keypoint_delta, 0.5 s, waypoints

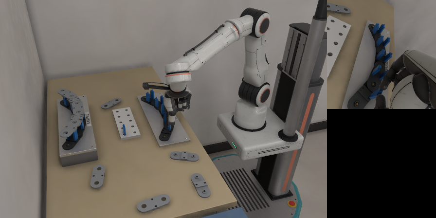R 30 756 1053, 0 99 -13, 4 13 99, 4, tips 24 48 155, 25 83 157, 9 64 89, -14 61 80, -31 59 73. Base. Camera 828, 0 55 83, 100 0 0

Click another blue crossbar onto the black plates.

R501504500502500503502499494t501508497i501493497m500500500r500500500l501500500 B500500500
